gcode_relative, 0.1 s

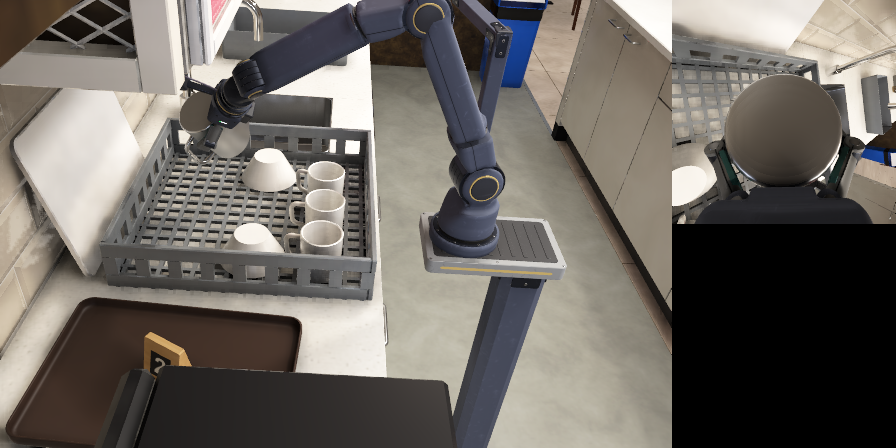R 616 -125 236, 46 -57 -68, -11 -80 59, 88. Camera 372 943 806, -1 -80 -60, -100 -2 5

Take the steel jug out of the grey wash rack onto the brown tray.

G91 G1 X-4.7 Y14.6 Z1.8 A-1.7 B2.5 C2.9 S78.3
